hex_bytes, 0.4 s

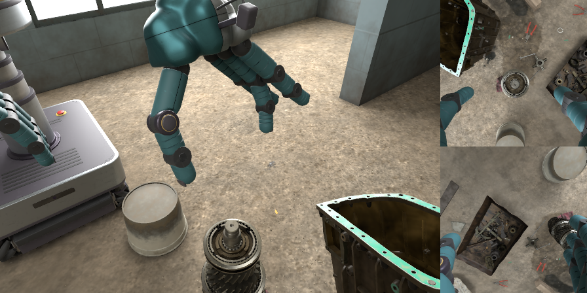R -435 309 361, 0 100 0, 82 0 57, 202, tips 0 -119 232, 37 116 235, 0 116 235, -37 116 235. L 1 295 396, 25 93 -27, -73 0 -68, 156, tips 0 94 232, 37 -161 209, 0 -91 235, -37 -161 209. Camera 1004, -3 61 79, 100 4 0

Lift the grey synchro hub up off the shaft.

7FB7FCA3680080080100080080080080080080080080080080080080072C7FFA1680080080138F800800800800800800800800800800800800
